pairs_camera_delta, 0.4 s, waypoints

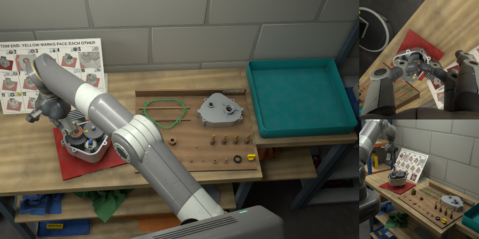R -410 27 1425, -6 60 80, -75 -55 36, 0, tips 0 -14 158, 30 96 176, 0 9 160, -30 95 176. Base. Camera 1441, 4 -54 -84

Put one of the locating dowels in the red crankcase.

position x=-14 y=+35 z=+57 rotation rx=+0.1 ry=-0.4 rz=+0.5 grip=-1 thumb thumb_x=+0 thumb_y=+4 thumb_z=-3 index index_x=+0 index_y=+0 index_z=+0 middle middle_x=+0 middle_y=-8 middle_z=-4 ring ring_x=+0 ring_y=+1 ring_z=-1
